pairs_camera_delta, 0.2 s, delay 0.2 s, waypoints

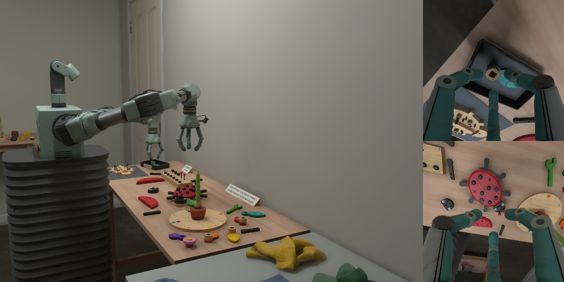R -97 28 1656, -1 99 16, 16 16 -97, 43, tips 0 -30 147, 26 14 147, -25 15 146. L -366 100 2344, -1 99 17, 97 -3 25, 40, tips 0 28 146, 24 -14 146, -24 -14 146. Base. Camera 549, 1 -99 -17

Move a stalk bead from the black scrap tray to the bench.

R: position x=+0 y=+0 z=+0 rotation rx=+0.0 ry=-0.3 rz=-0.4 grip=-1 thumb thumb_x=+0 thumb_y=+0 thumb_z=+0 index index_x=-1 index_y=-1 index_z=-1 middle middle_x=+0 middle_y=+0 middle_z=+0 | L: position x=-1 y=+23 z=+3 rotation rx=-0.1 ry=+3.4 rz=+0.6 grip=+1 thumb thumb_x=+0 thumb_y=+0 thumb_z=+0 index index_x=+1 index_y=+0 index_z=+0 middle middle_x=-1 middle_y=+0 middle_z=+0 | base forward=+0 left=+0 turn_left=+0.0
